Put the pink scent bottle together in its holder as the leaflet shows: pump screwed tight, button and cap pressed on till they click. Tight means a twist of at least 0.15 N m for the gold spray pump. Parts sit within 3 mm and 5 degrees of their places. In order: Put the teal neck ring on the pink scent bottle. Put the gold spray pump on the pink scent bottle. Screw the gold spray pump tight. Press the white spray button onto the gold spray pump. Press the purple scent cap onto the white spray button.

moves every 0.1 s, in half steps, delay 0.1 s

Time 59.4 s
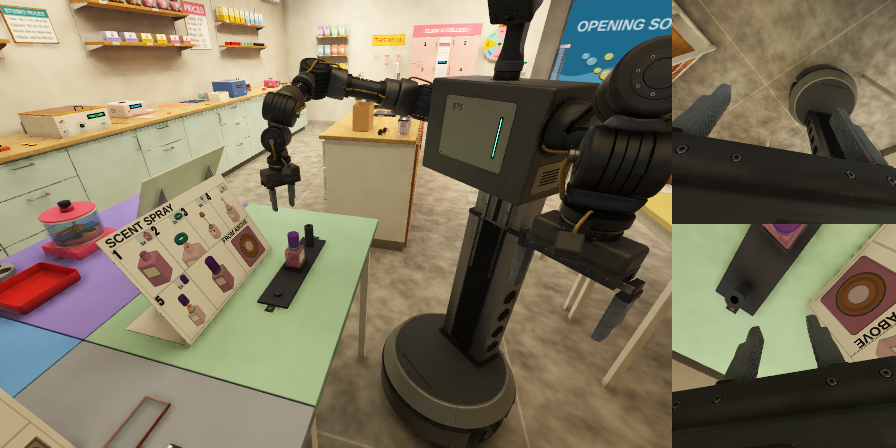C530 R458610469500600500419500442048e484522518 L579586333500600500455500590110e636496322

R489494530
R496498509
hold
hold
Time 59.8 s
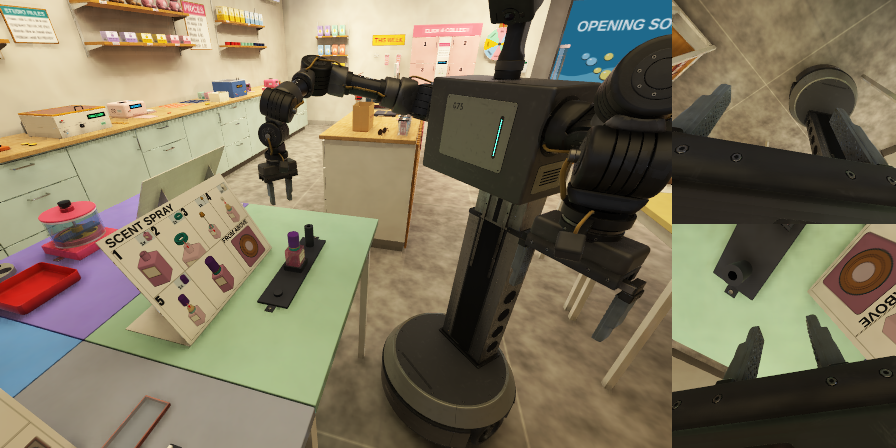C530 R456609474500600500419500442048e484520525 L579586333500600500455500590110e636496322

hold
hold
hold
hold
hold
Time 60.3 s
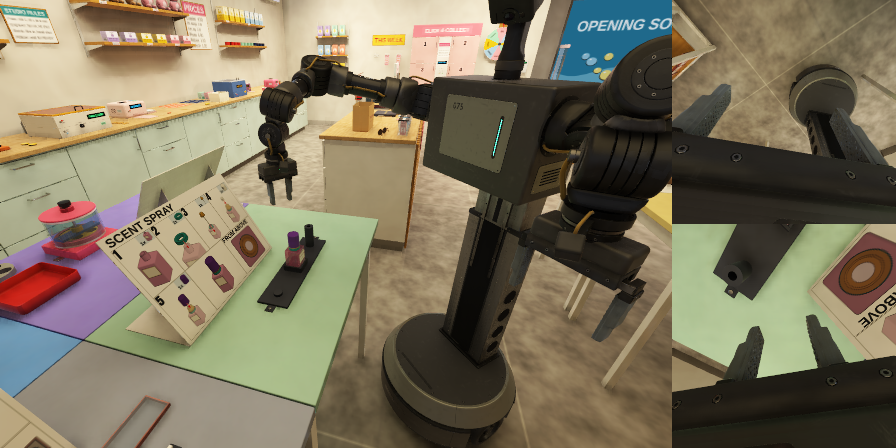C530 R456609474500600500419500442048e484520524 L579586333500600500455500590110e636496322

hold
hold
hold
hold
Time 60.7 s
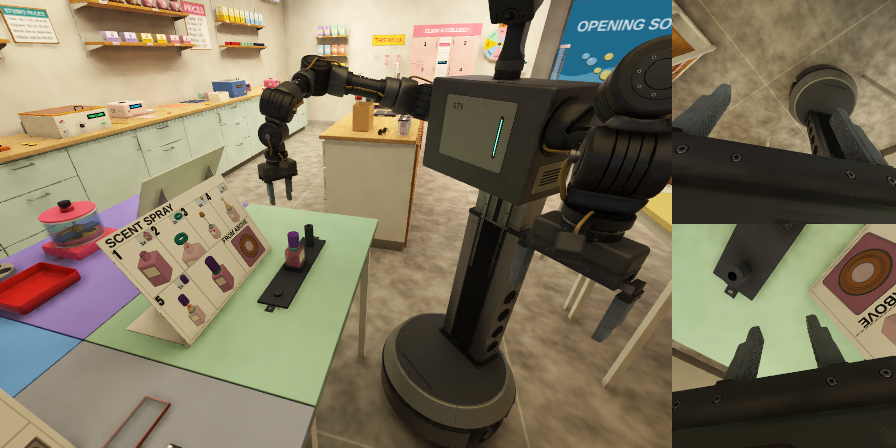C530 R456609474500600500419500442048e484520524 L579586333500600500455500590110e636496322

hold
hold
hold
hold
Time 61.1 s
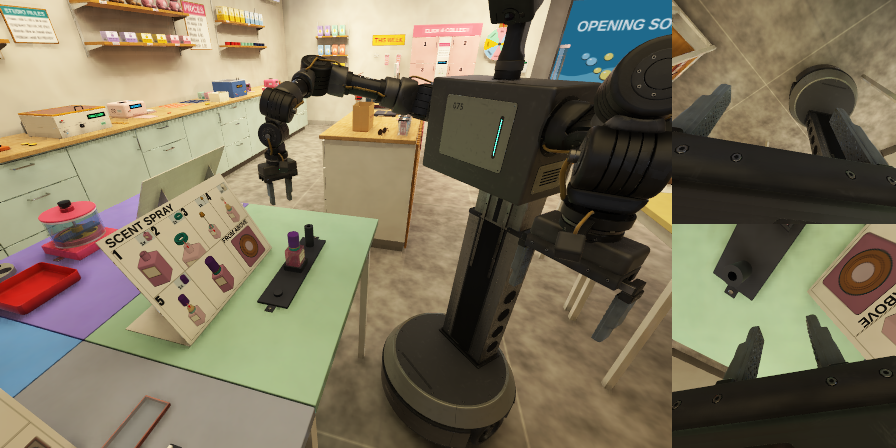C530 R456609474500600500419500442048e484520524 L579586333500600500455500590110e636496322

done
